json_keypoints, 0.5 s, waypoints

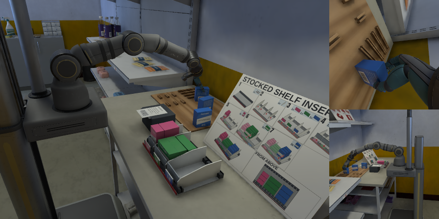R 721 54 75, 42 -30 -86, 38 92 -14, 34, tips 13 15 105, 18 62 105, 4 62 105. Base. Camera 45 -867 495, 40 81 -44, 90 -43 3
{"arm": {"points": [670.9, 89.9, 177.7, 710.7, 28.8, 78.6, 731.2, 78.3, 71.1], "thumb": [12.7, 14.9, 104.9], "index": [18.0, 61.6, 105.5], "middle": [3.8, 61.7, 105.4]}, "base": [0.0, 0.0, 0.000]}

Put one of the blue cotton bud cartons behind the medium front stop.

{"arm": {"points": [670.8, 89.6, 178.1, 713.9, 36.5, 77.8, 727.7, 70.0, 72.7], "thumb": [13.6, 24.2, 103.1], "index": [17.1, 54.7, 104.9], "middle": [3.8, 58.7, 104.6]}}
